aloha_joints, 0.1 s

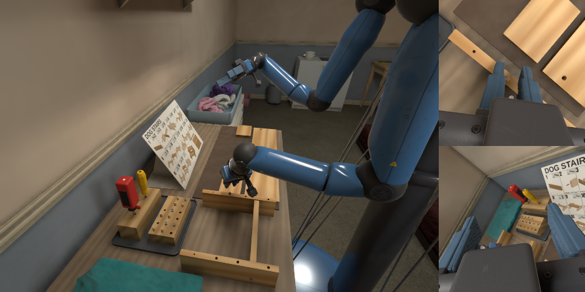R joints 23 10 109 76 -90 -26, 552 -182 437, 49 85 -21, 65 -51 -56, 86. L joints -7 -11 103 21 -71 -47, 433 95 132, 31 -38 -87, -77 -63 0, 20. Torso joints 833. Base. Camera 254 707 681, 29 -80 -52, -94 -34 0
[-0.124, -0.193, 1.793, 0.372, -1.232, -0.820, 0.21, 0.404, 0.168, 1.898, 1.327, -1.568, -0.447, 0.91, 0.833, 0.000, 0.000, 0.000]

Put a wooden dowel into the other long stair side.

[-0.086, -0.109, 1.714, 0.340, -1.233, -0.754, 0.21, 0.404, 0.168, 1.897, 1.327, -1.568, -0.447, 0.91, 0.833, 0.000, 0.000, 0.000]
